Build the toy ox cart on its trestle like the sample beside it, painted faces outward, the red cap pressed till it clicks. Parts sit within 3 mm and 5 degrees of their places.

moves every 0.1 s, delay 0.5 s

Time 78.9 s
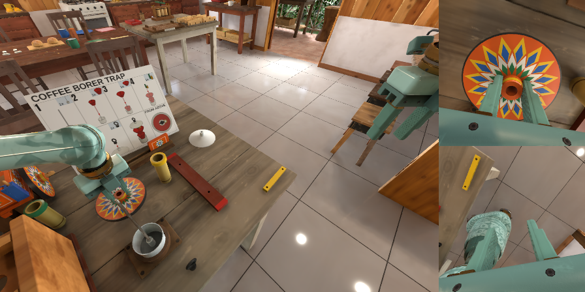C544 R584562320500600500600500499044e629522266 L428620321500600501567499574027e375543276 E500545

L542473506500517500500
L543475505500518500500
L543474505500518500500
L544475506500518500500
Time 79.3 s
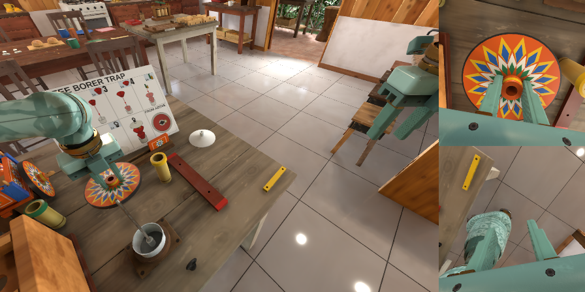C544 R584562320500600500600500500044e629522266 L432600322501600501576499565027e376534276 E500545

L543475506500518500500
L543475505500517500500
L541476505501517500500
L535479504501514499500
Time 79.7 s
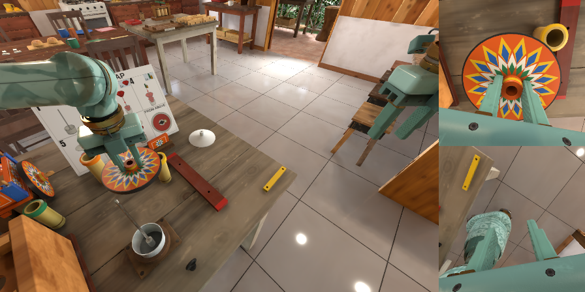C544 R584562320500600500600500500044e629522265 L449587324500600500590500543027e387526287 E500545

L527484503500511499500
L514492501500506500500
L504497500
hold
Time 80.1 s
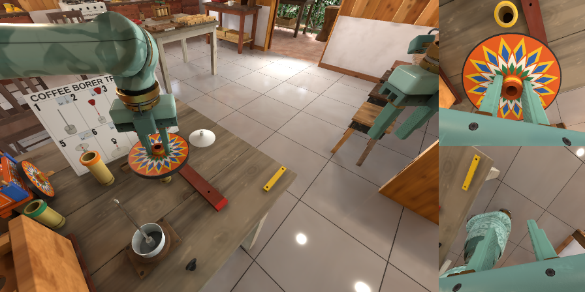C544 R584562320500600500600500500044e629522265 L469576326499600499599501517027e403518297 E500545

hold
hold
hold
B500500501
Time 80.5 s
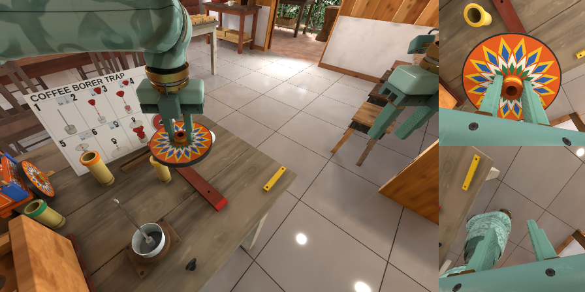C544 R584562320500600500600500500044e629522265 L481570327500600500600500500027e413515300 E500545

B500502506
B500504513
B500506520
B500508526
B500510532
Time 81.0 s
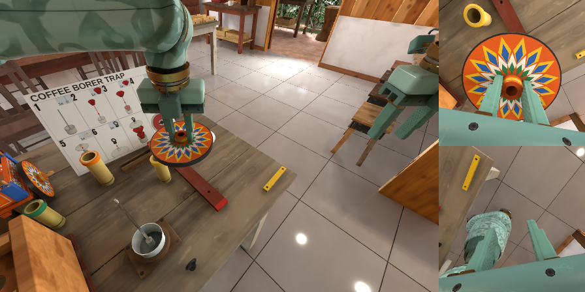C544 R584562320499600500600501500044e629522265 L481570328500600500600500500027e413515301 E500545

B500512538
B499514544
B499516550
B499518555
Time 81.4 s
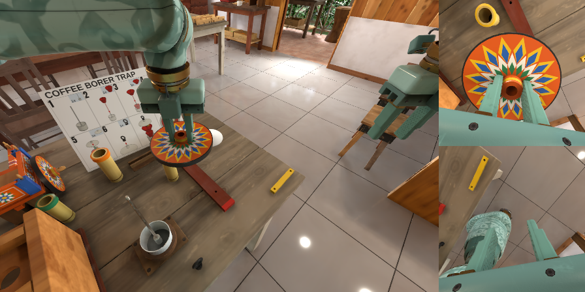C544 R584562320499600500600501500044e630522264 L481570328500600500600500500027e414515301 E500545

B500519560
B499520564
B499521569
B499522572
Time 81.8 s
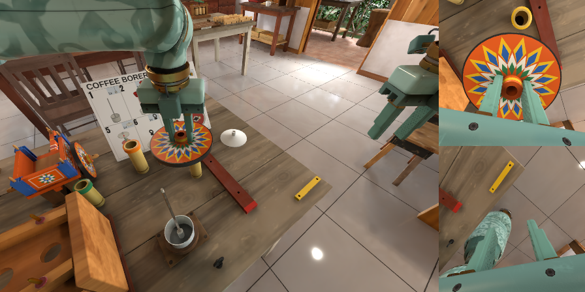C545 R584562320499600500600501500044e631522263 L481570327500600500600500500027e416515302 E500545

B499523575
B498525577
B498525580
B498525581
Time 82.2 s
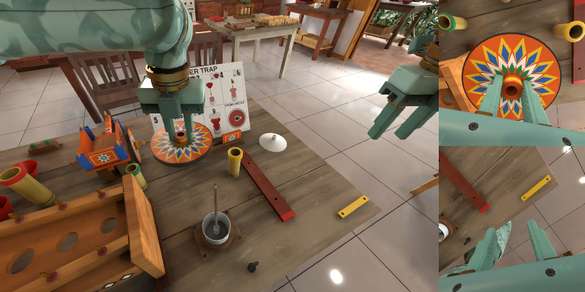C545 R584562320499600500600501500044e632522262 L481570327500600500600500500027e416515302 E500545

B499526583
B499526583
B498526583
B498526582
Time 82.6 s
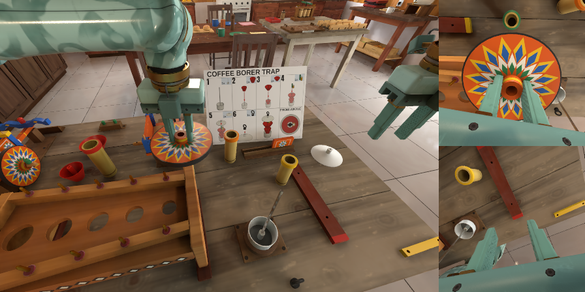C545 R584562320499600500600501500044e632522261 L481570327500600500600500500027e417515303 E500545

B498525581
B499525579
B499524577
B499523574
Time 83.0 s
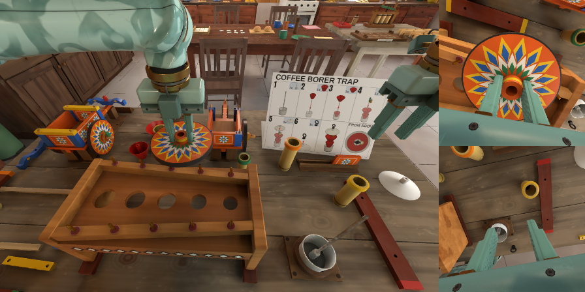C545 R584562320500600500600500500044e632522261 L481570327500600500600500500027e417515303 E500545

B499522571
B499521567
B499520563
B499519559
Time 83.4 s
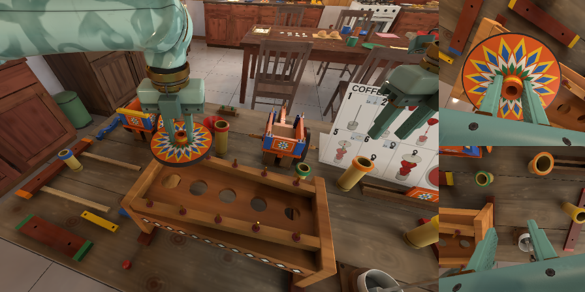C545 R584562320500600500600500499044e632522261 L481570328500600500600500500027e417515303 E500545

B499517554
B499515548
B500513543
B500511537
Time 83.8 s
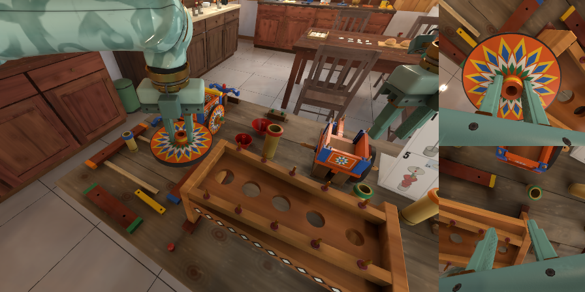C545 R584562320500600500600500499044e632522262 L481570328500600500600500500027e416515302 E500545

B500510531
B500508525
B500506518
B500503511
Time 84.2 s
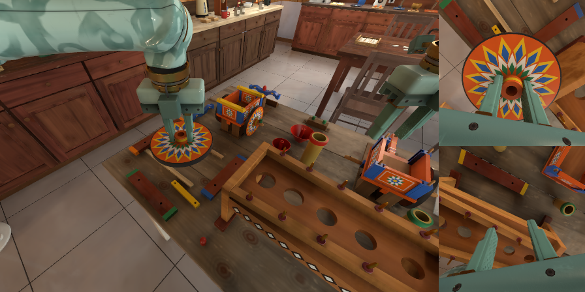C544 R584562320500600500600500499044e631522263 L481570328500600500600500500027e415515302 E500545

hold
hold
hold
hold
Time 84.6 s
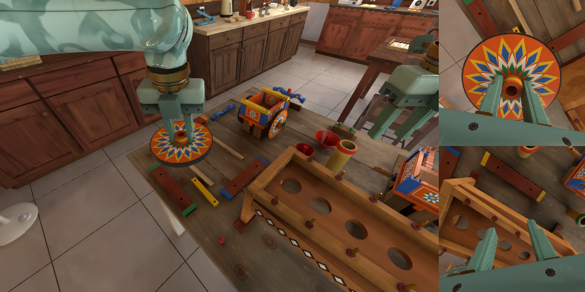C544 R584562320500600500600500499044e630522265 L481570328500600500600500500027e414515301 E500545

hold
R484502501500500504497 L503508499500500492500
R467504503500500508500 L506517499500500484500
R455505505500500510500 L506524499499501478500
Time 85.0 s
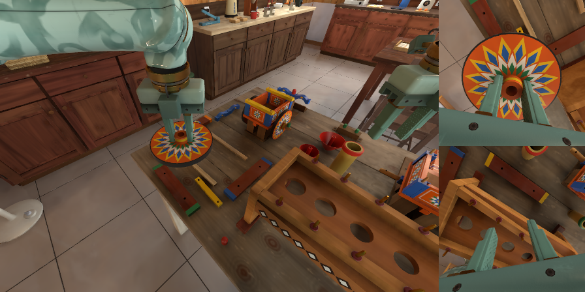C544 R584562320499600500600501499044e629522265 L481570328500600500600500500027e413515300 E500545

R449506506500500512500 L508526499499501474500
R447506506501500513500 L509527499500500473500
R446506505501500514500 L510527498500500472500
R446506505500500514500 L509526498500501472500
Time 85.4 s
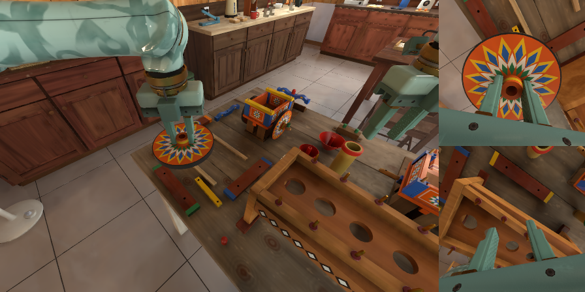C544 R579563320495600500600505499041e628522267 L481572328508600500600492500027e411517301 E500545

R446506506500500514500 L508524498500501474500
R447505506501500514500 L506520499500500478500
R447505506501500514500 L505514499500500483500
R447505506500501514500 L503507499500500491500
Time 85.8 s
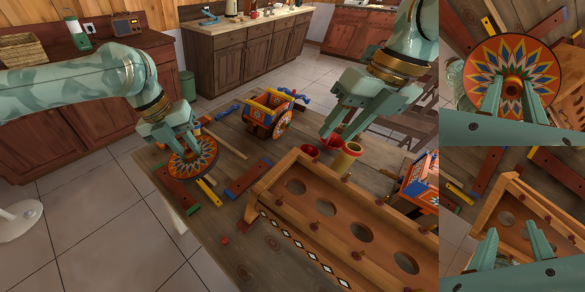C544 R558565323478598500598522499041e624523275 L486584327544590499590456499027e397537297 E500545

R447505506500501514500 L500502500500500497500
R448505506501500513500
R451506505501500513500 L500500499
R466512503501500510500
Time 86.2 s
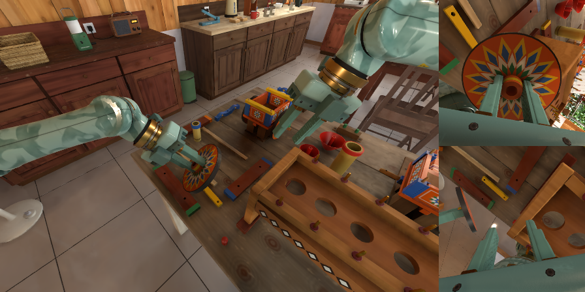C544 R534568326459591500591541499041e617526285 L489593327573568498568427499027e388557288 E500545

R483517501501500507500e496514504
R494512500
hold
hold
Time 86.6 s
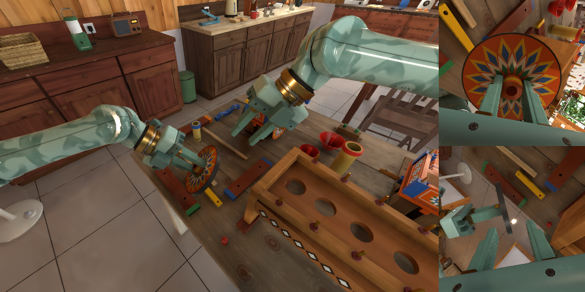C544 R511571329442582500582558499041e607532294 L489595327577564498564423499027e387561286 E500545

R500500500
R500502500500501500493
R497510499499501501500
R494518499499501501500
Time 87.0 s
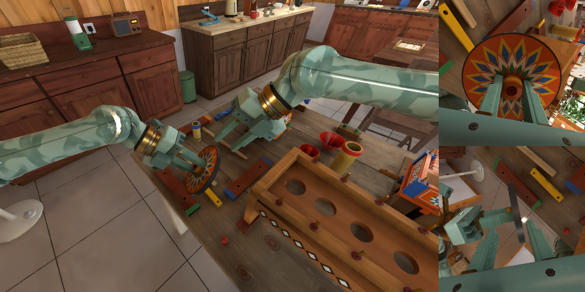C544 R504576330436577501577564499041e604537297 L489595327577564498564423499027e387561286 E500545

R492518500
R491515500500500501500
R491512499
R492510499
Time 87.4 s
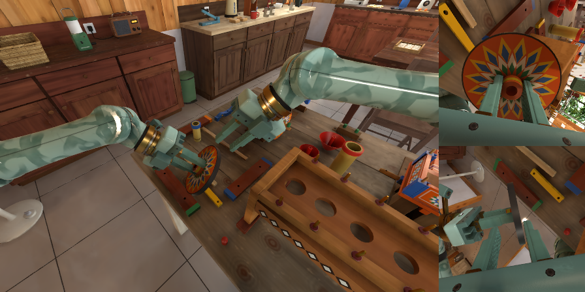C544 R504577330436576501576564498034e604537297 L489595327577564498564423499027e387561286 E500545

R495505500
hold
R500500499
R500500499500501500466
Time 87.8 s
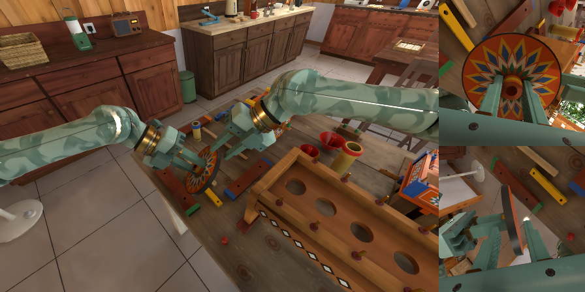C544 R500585330434576501575566497034e602542299 L489595327577564498564423499027e387561286 E500545

hold
hold
hold
hold
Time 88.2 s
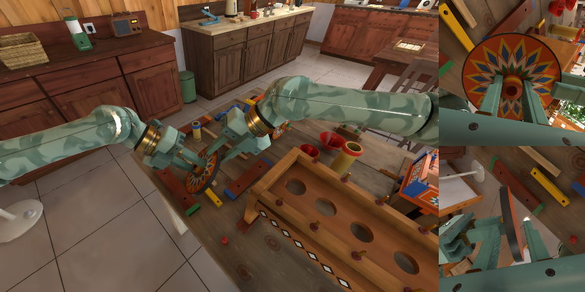C544 R498587330434575501575566497034e600544300 L489595327577564498564423499027e387561286 E500545

hold
L500499499500500500517
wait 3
L493494500
L482485500
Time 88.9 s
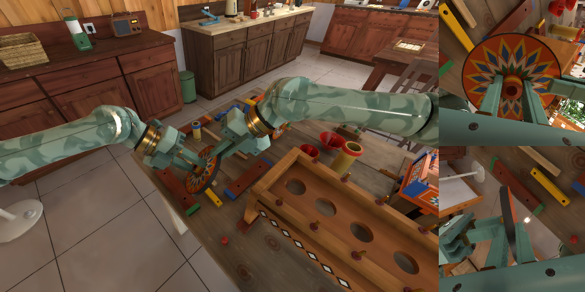C544 R498587330434575501575566497012e600544300 L489595327577564498564423499027e387561286 E500545

L471478499500500503500
L462475497500500508500
R500490499 L455476496500500513500
R501475499499500499500 L451478494500500518500
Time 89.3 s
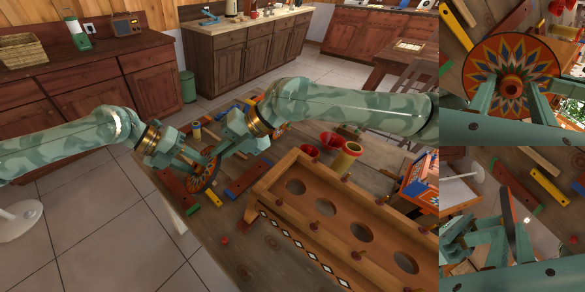C544 R498587330435576501576565496012e600544300 L489595327577564498564423499044e387561286 E500545

R501462499499501498500 L448478493500500521500
R500453499499502498500 L447478493500500523500
R500448499498502498500 L447478493500500523500
R501447499498502498500 L446477493500501523500
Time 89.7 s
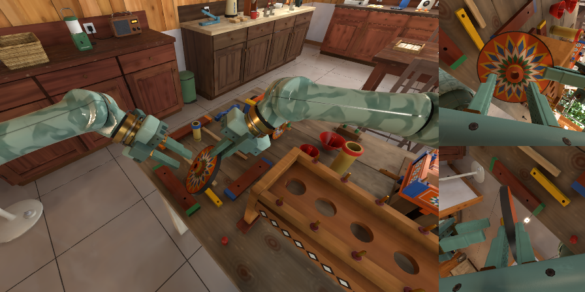C544 R498587330435576501576565496012e600543300 L475585327571570499570429499044e379551280 E500545

R506449500498503497500 L446477494500500523500
R515452502498504496500 L447476494500500523500
R528461504498505495500 L451478494500500521500
R541474506497506494500 L460482495500500518500
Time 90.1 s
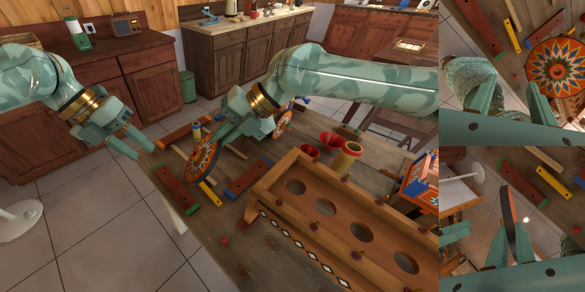C544 R499572330436577502577564494012e599534300 L455577324550587499587450499044e375542276 E500545

R549487507497507494500 L473487496500500512500
R553496508497507494500 L488494499500500506500
R554500508497507493500
R554501508498507493500
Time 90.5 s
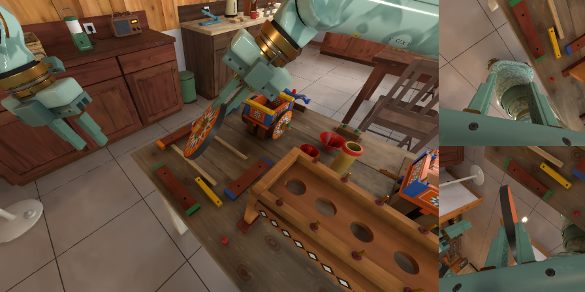C544 R502550330441580502580559489012e598520298 L431567322519598500598481498044e373532271 E500545

R555501508498507493500 L500499499
R555501508497507493500
R554502508497507493500
R554502508497508493500
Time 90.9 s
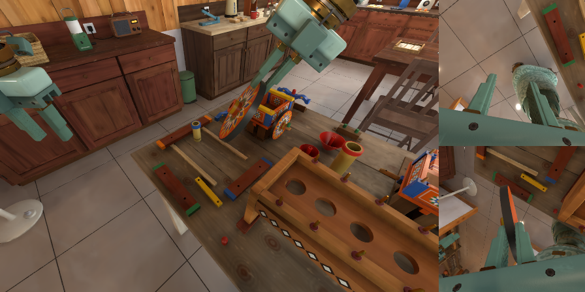C544 R522543333448585503583551479012e606515290 L419562320501600501600499498044e372528268 E500545

R555501508498508493500
R555501507498507493500
R555501507497507493500
R555502508497507493500
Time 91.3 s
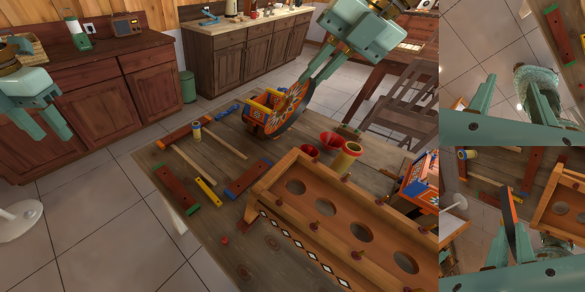C544 R546543337457590505585542468012e615515283 L419562320500600500600500498044e372528268 E500545

R554502508497507493500
R554501507498507493500
R555501507498508493500
R555501507497508493500
